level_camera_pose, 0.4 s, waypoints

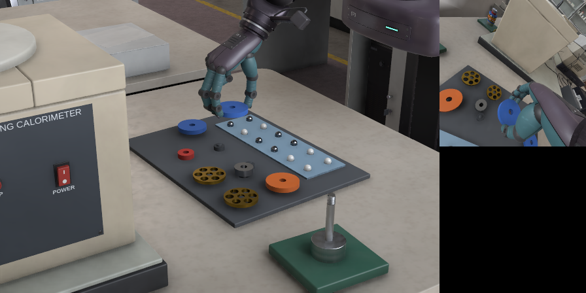R 19 506 1244, 0 100 0, -85 0 -52, 51, tips 15 12 124, 24 79 125, 6 78 125, -10 42 56, -22 41 51. Base. Camera 631, 0 43 90, 100 1 0
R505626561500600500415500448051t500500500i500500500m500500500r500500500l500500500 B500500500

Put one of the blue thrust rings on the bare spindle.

R521620522500600500415500448037t500515498i499492499m500491498r500500501
